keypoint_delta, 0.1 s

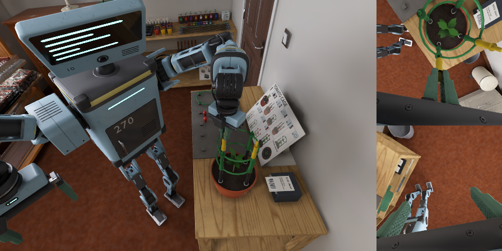R -348 414 153, 2 100 -2, -70 0 -72, 110. L 85 527 448, 0 100 0, 72 0 -69, 7. Base. Camera 973, -6 72 69, 100 9 0

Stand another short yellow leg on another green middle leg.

R500500500 L499502500495500504505500495 B500500500
